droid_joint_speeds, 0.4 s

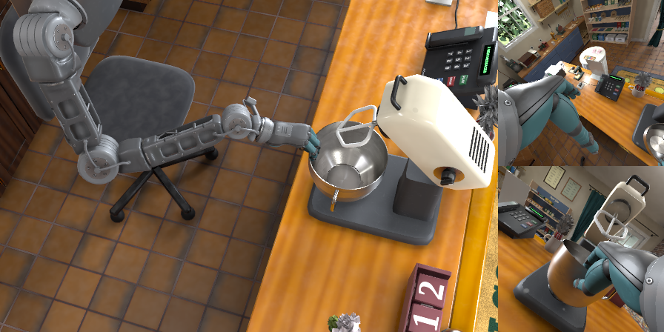R joints 15 26 -30 99 -5 -41 39, 636 -173 174, 48 6 -87, 87 9 49, 0, tips 17 37 123, 18 52 124, 5 51 123, -13 52 122. L joints 138 14 -114 64 -74 98 -80, 602 110 663, 5 -23 -97, -55 -82 17, 96, tips 15 12 123, 21 -106 124, 4 -106 125, -13 -107 122. Torso joints 725. Camera 789 -991 1593, -18 45 -87, 96 27 -6

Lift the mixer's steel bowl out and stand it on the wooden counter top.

[0.01, 0.20, 0.21, 0.02, 0.14, -0.14, 0.06, 1.00, 0.000, 0.000, 0.000, -0.002, -0.003, -0.002, 0.000, 0.000, 0.000, -0.001, -0.003, -0.002, 0.00, 0.00, 0.00, 0.00, 0.00, 0.00, 0.00, 0.00, 0.000, 0.000, 0.000, 0.000, 0.000, 0.000, 0.000, 0.000, 0.000, 0.000, 0.000, 0.000, -0.001]
